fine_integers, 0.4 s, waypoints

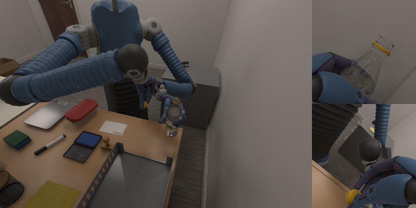R 694 -110 221, 4 -4 -100, -66 75 -6, 27, tips 15 21 144, 24 64 142, 6 62 142, -9 36 58. L 781 -30 157, 78 -58 -22, -60 -80 -3, 45, tips 14 -2 145, 22 -67 142, 6 -58 143, -11 -69 138. Camera 1141 -300 609, -68 38 -63, 47 88 2
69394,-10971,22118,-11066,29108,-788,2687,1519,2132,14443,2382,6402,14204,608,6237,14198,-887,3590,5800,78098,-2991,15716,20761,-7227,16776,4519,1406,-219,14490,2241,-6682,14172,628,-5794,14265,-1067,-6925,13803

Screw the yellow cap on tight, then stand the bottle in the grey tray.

71795,-7278,30156,-16102,26613,-843,1207,1570,3389,14446,2278,5763,14022,602,5669,13964,-885,3522,5821,78070,-2985,15786,20808,-7259,16747,3016,1465,-826,14529,2219,-6123,14059,634,-5650,14218,-1059,-6665,13705
